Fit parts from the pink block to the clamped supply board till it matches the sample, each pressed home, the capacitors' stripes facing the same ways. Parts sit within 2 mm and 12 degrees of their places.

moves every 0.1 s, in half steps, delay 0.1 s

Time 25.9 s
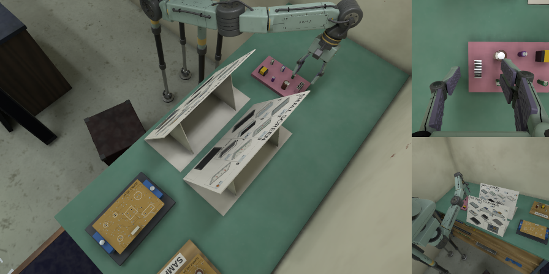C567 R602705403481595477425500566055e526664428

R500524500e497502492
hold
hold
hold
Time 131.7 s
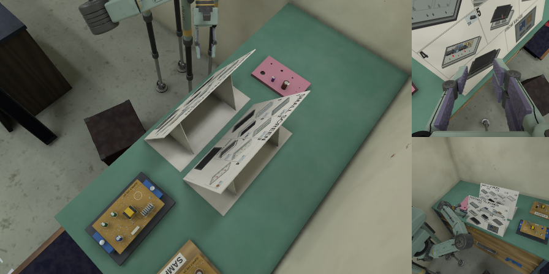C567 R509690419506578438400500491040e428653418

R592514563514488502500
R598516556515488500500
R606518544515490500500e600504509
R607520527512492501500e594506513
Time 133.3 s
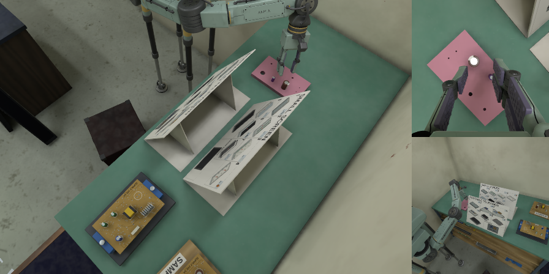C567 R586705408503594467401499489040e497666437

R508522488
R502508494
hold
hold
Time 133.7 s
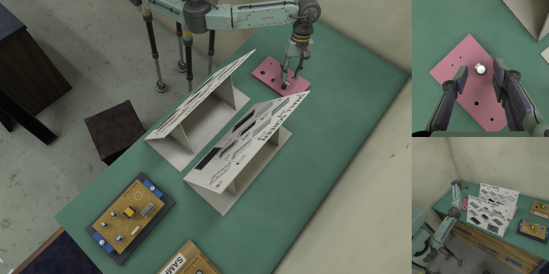C567 R588708406503594466401500490040e498668437

hold
R499500498
R499500496
hold
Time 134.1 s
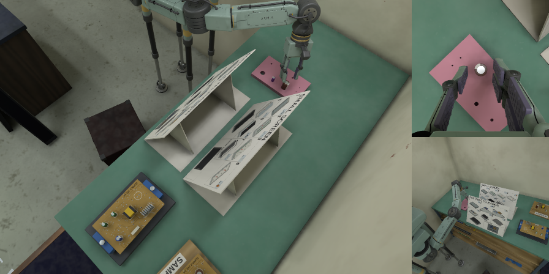C567 R588708406504594466401500489040e497668437

hold
hold
R500512500
R499526498
R499536496498502499500
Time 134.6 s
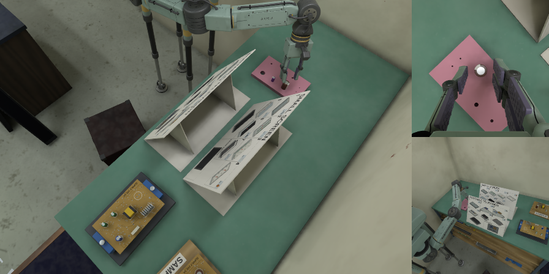C567 R588710406504594466401500489040e497670436

R499536498
R500532500500500500500
R500528500
R500518500
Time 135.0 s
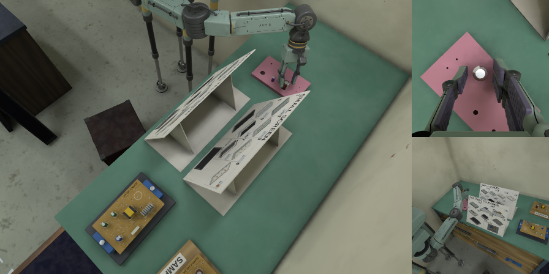C567 R588717405503594466400500490040e496673434

hold
hold
R500498500500500500460
hold
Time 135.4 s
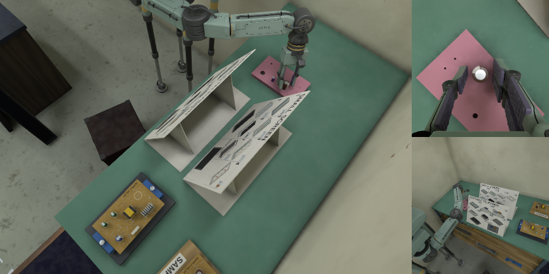C567 R588719405503594466401500490039e496674434

R500500500
hold
hold
hold
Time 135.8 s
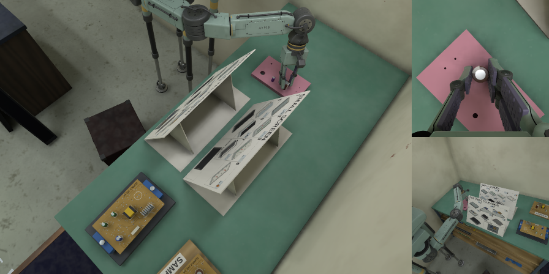C567 R588718405504594466401500490024e496673434

hold
hold
hold
hold
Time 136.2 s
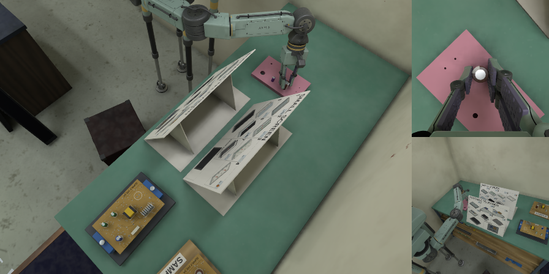C567 R588718405504594466401500490023e496673434

R500478500
R497452503e502472509
R478430518e480456496
R456424535e460454480
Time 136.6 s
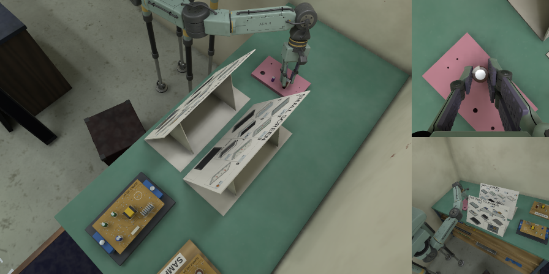C567 R586710407504594466401500490023e495668434

R433440549e439460465
R419458562499502502500e430468461
R409476567498502501500e424474461
R407484566e429478466
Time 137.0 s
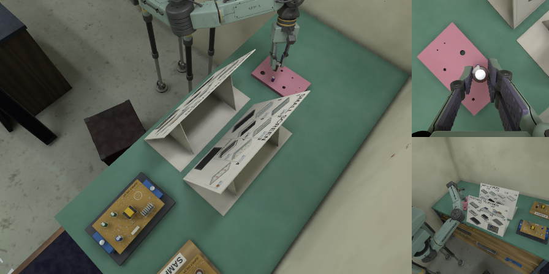C567 R570700419504593464400501490023e480661426

R403490561501504502500e430486469
R400490556501506502500e431486473
R392490547499510502500e428484477
R389492536499514502500e425486480
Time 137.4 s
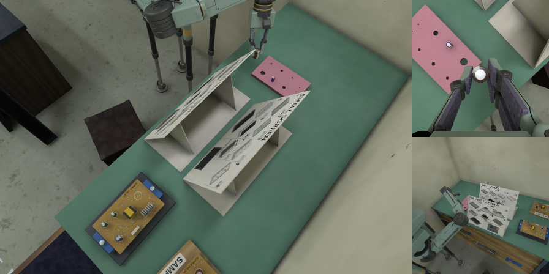C567 R549698431503593462400501494023e464657420

R386492518499518502500e422488483
R384494505499520502500e417492486
R383494488498524501500e408496485
R385496472498528501500e398478499
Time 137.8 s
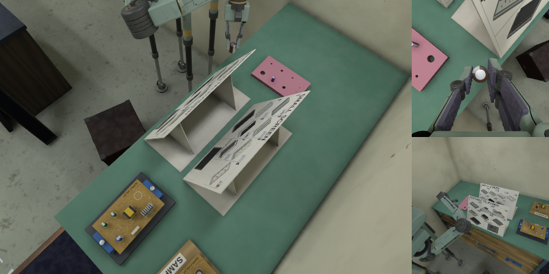C567 R525696432498592461400501508023e446656417

R394500458499530504500e395466511
R396500444499532504500e396478513
R405500434498534501500e408500508
R409502425498534501500e416508509
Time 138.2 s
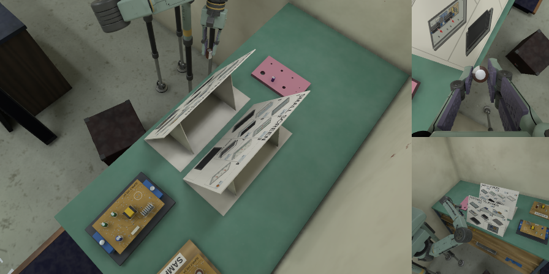C567 R503696421488591461405501530023e425652419

R416504419498534501500e426510509
R421504416498534501500e434510512
R421504414498534501500e442512512
R419502414497534503500e448510514
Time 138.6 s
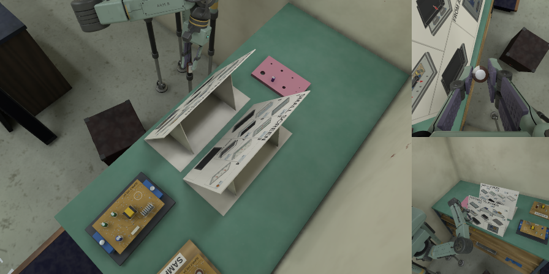C567 R486697403478591464415500553023e410654421

R421502416497534503500e454506514
R422502417498534501500e461506513
R421500414498534499500e465506513
R424500417500534500500e474508509
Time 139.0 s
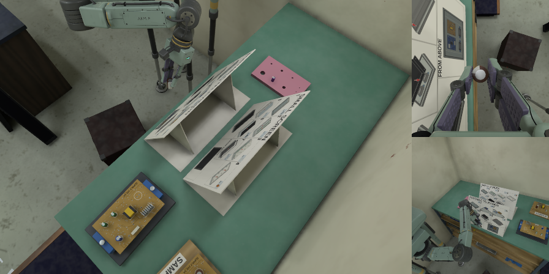C567 R469697386469590470431500572023e401656424

R423498415500534500500e481506507
R422498417500534500500e486506504
R421494416499536498500e491506502
R421492416501536496500e499506498
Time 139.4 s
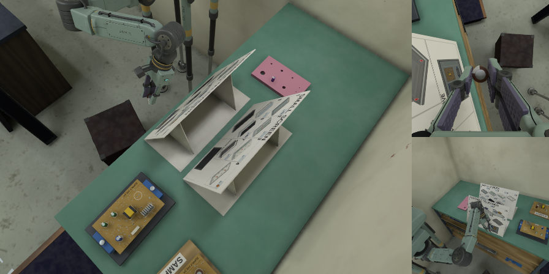C567 R453697368464591480452500588023e398658425

R424488417502534494500e506504495
R430488425500532494500e513504491
R447490440499526496500e515504492
R461494457499518496500e512502493
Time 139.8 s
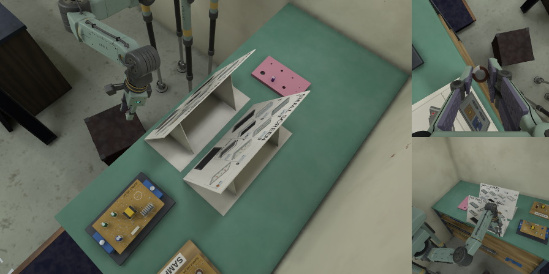C567 R438694352465593491474500596023e400659423

R482496478
R496498493
hold
hold
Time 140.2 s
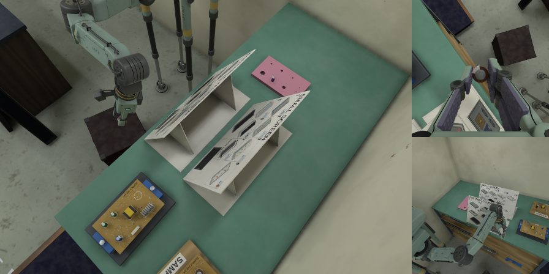C567 R435694349465593491477500597023e401659423

hold
hold
R502500501
R502500501
R502500501
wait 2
B501501500
B507504500
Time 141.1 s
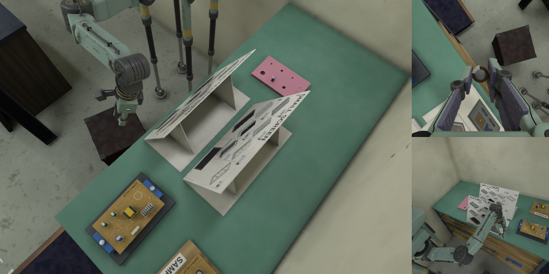C567 R435694349465593491477500597023e401659422

B518511500
B531519500
B542525500
B549529500
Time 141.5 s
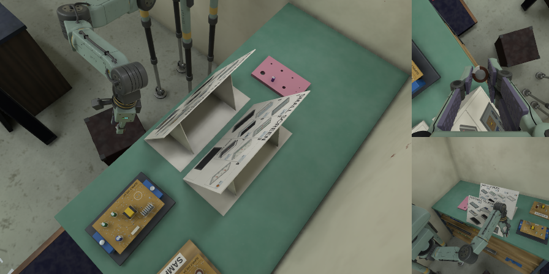C567 R434694336465593491477501597023e400659409

B552531500
B549530500
B545527500
B535521500
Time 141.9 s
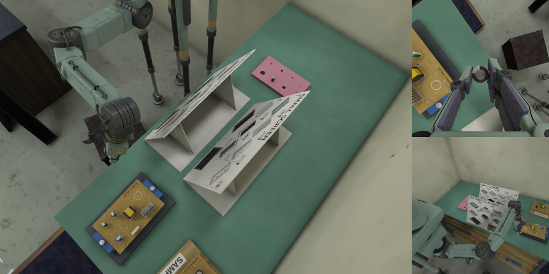C567 R432694311465593492477500597023e398659385

B523513500
B510506500
hold
hold
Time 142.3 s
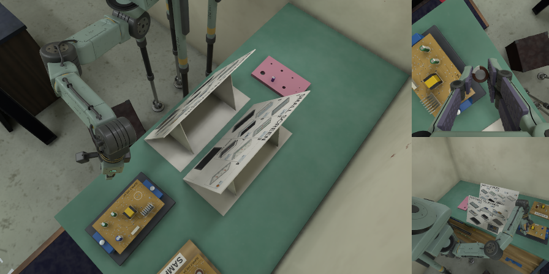C567 R431694304465593492477500597023e397659377

hold
hold
hold
hold
R514506489500502500500
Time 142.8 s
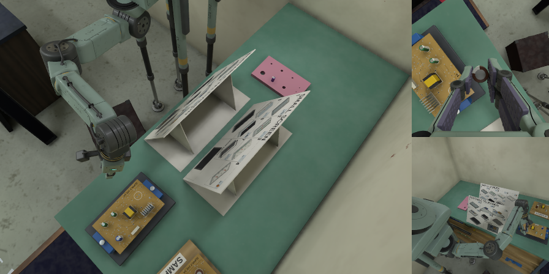C567 R431694305465593491477500597023e397659378

R528514477500504500500
R546524466500508500500
R555528456501510498500
R560530453499510498500
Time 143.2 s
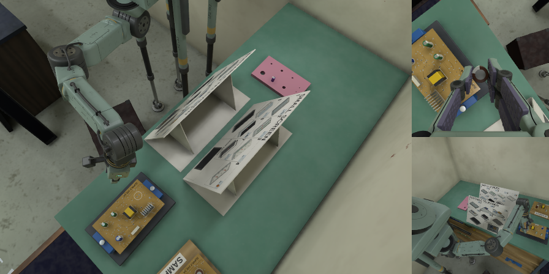C567 R438697299465594494481500598023e409662372

R554532458498508499500
R543532467498506499500
R528530475498504499500
R515532486e518510495
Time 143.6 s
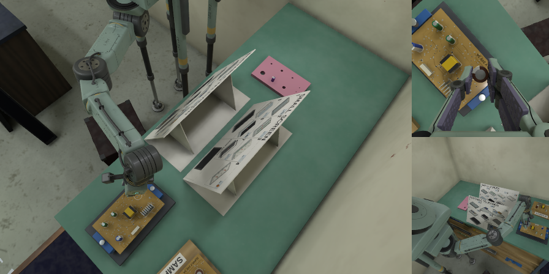C567 R448704291466594496487500599023e422667368

R506532495
R500520500
hold
hold
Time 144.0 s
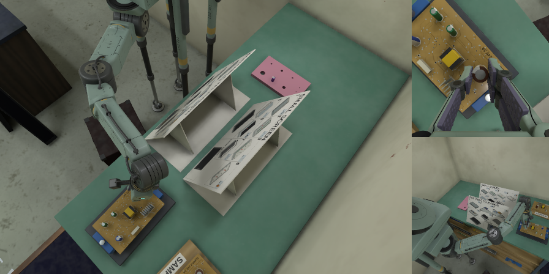C567 R449709290466594495487500599023e422668368

hold
hold
hold
R499500502
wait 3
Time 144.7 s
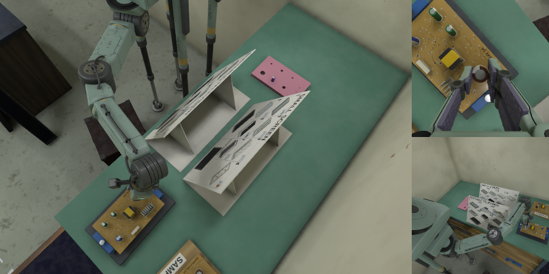C567 R449709290466594495487500599023e422668368

R500504500
R500508500500502500500
R500512500
R502512501
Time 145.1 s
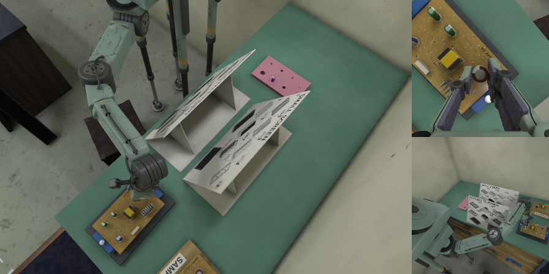C567 R449711290466594496488500599023e421669367

R500514500
R500520500
R499528498
R499534498
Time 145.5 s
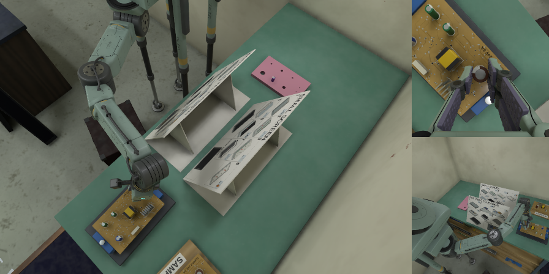C567 R449712290466594495488501599023e421670367

R498530499
hold
hold
R498520499
R498508499
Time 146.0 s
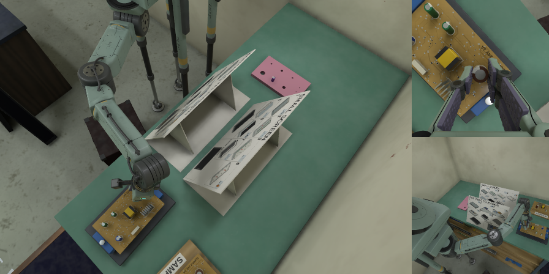C567 R450713290465594494488502599023e421670367

R498502499
R500498500
R500496500
hold
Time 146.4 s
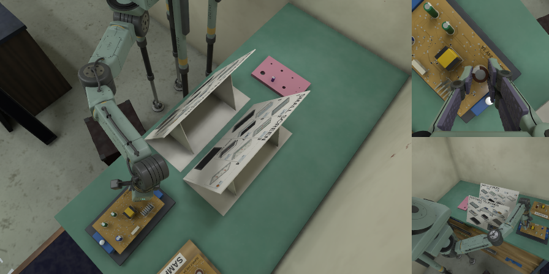C567 R450713290466594496488500599023e421670367

hold
R500498500500500500512
R500500500
hold
hold
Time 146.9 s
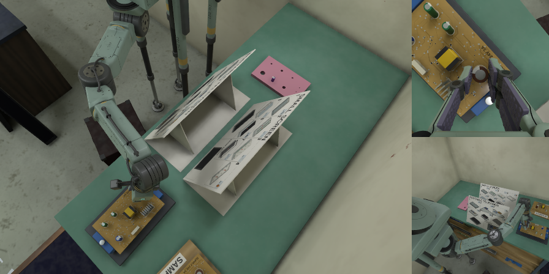C567 R449712290466594495488500599032e421670367

hold
hold
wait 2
R500478500
R498452501499498502500
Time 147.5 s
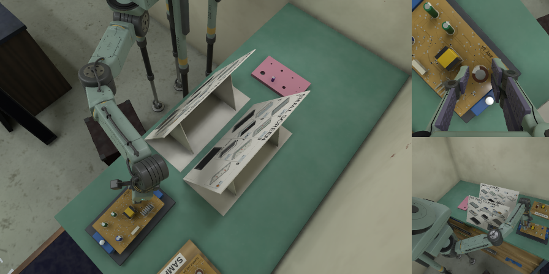C567 R449711290466594496488500599036e422670367

R482426503498490506500e501458511
R462418508499482510515e480450517
R434432512497468518500e436454527
R414454516493456525500e400460535
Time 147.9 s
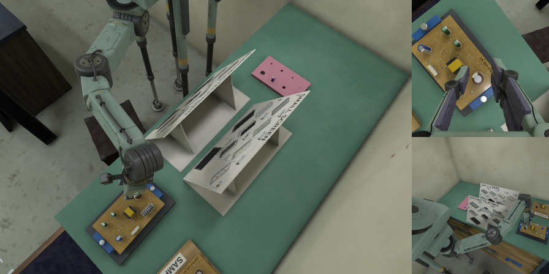C567 R442695291460591489474501597036e416660371

R404468520490452528500e383464549
R409472519488454526500e387466556
R427476516490462520500
R447484509494474513500
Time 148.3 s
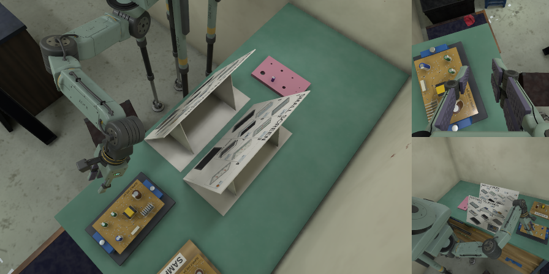C567 R424689295451581467445501583042e393654382

R474492505496486507500
hold
hold
hold
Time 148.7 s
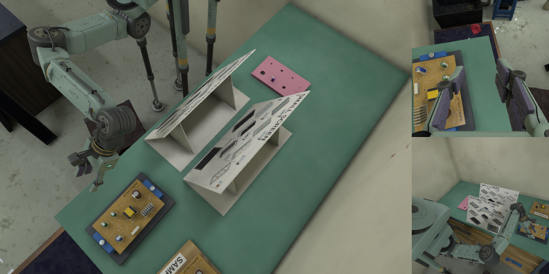C567 R420688296451579462439501580051e389653385

hold
hold
hold
hold
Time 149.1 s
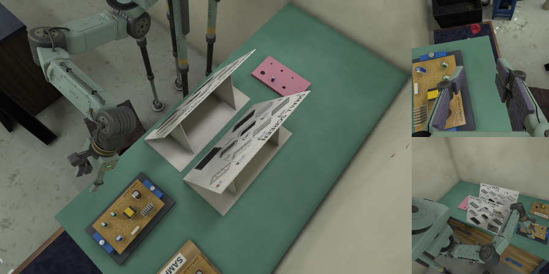C567 R420688296451579462440500580051e389653384

hold
hold
hold
hold
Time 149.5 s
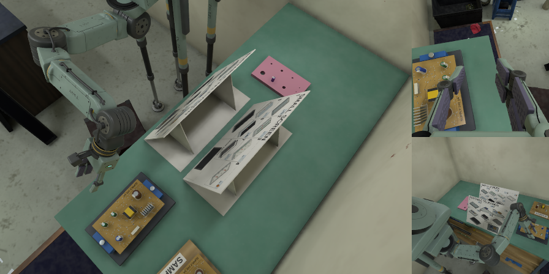C567 R420688296451579462440500580051e389653384

done
